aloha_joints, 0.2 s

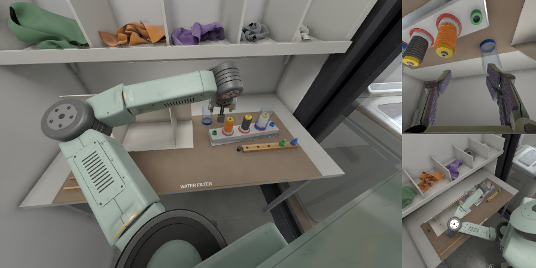R joints -27 104 70 127 104 83 111, 629 -309 960, 53 -34 -78, 56 83 2, 68. Torso joints 578. Base. Head -24 47. Camera 229 -32 1307, 62 -28 -73, -41 -91 0
[-0.473, 1.811, 1.226, 2.210, 1.810, 1.457, 1.940, 0.57, 0.578, 0.000, 0.000, 0.000, -0.421, 0.821]

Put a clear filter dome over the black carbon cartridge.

[-0.563, 1.747, 1.324, 2.331, 2.040, 1.427, 1.810, 0.57, 0.578, 0.000, 0.000, 0.000, -0.420, 0.821]
